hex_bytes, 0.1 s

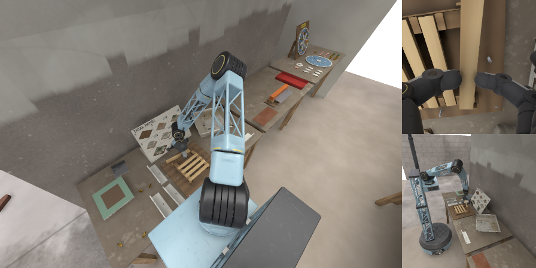R -146 985 633, -2 100 2, -54 -3 84, 16, tips 0 -22 158, 30 94 176, 0 18 160, -30 95 176. Base. Head -43 50. Camera 1082, 0 77 64, 100 0 0

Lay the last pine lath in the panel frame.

75A7DE8707E980175AFDA800800800800800800800800800800800800800800800800800
